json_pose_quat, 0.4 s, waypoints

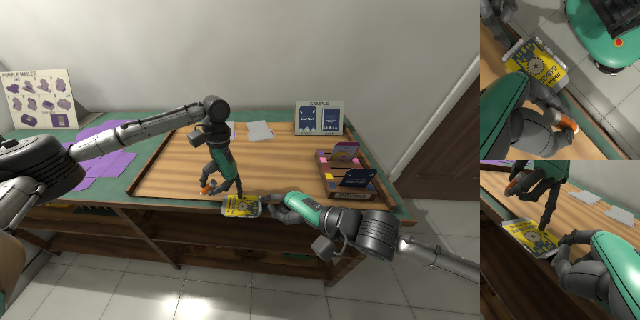R 433 36 771, -3 47 -88, 73 61 30, 0, tips 33 78 95, 29 107 122, 6 40 64, -9 38 59, -22 37 54. L 448 232 826, -22 59 -78, 9 80 59, 12, tips 16 -32 124, 21 -59 127, 4 -58 126, -16 -139 104, -20 -37 55. Base. Head 18 29. Camera 189 28 1205, 69 27 -67, 30 -95 -7
{"right": {"position": [0.433, 0.036, 0.771], "rotation": [0.111, -0.383, -0.891, -0.216], "gripper": 0.000, "thumb": [0.033, 0.078, 0.095], "index": [0.029, 0.107, 0.122], "middle": [0.006, 0.040, 0.064], "ring": [-0.009, 0.038, 0.059], "little": [-0.022, 0.037, 0.054]}, "left": {"position": [0.448, 0.232, 0.826], "rotation": [0.121, -0.008, -0.942, -0.312], "gripper": 0.012, "thumb": [0.016, -0.032, 0.124], "index": [0.021, -0.059, 0.127], "middle": [0.004, -0.058, 0.126], "ring": [-0.016, -0.139, 0.104], "little": [-0.020, -0.037, 0.055]}, "base": [0.000, 0.000, 0.000], "head": [0.315, 0.511]}

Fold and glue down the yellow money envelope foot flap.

{"right": {"position": [0.428, 0.020, 0.766], "rotation": [0.114, -0.383, -0.891, -0.215], "thumb": [0.033, 0.079, 0.094], "index": [0.029, 0.109, 0.121]}, "left": {"position": [0.447, 0.233, 0.822], "rotation": [0.128, -0.010, -0.937, -0.326], "gripper": 0.000, "thumb": [0.017, -0.043, 0.121], "index": [0.021, -0.051, 0.124], "middle": [0.004, -0.053, 0.123], "ring": [-0.019, -0.140, 0.103]}}
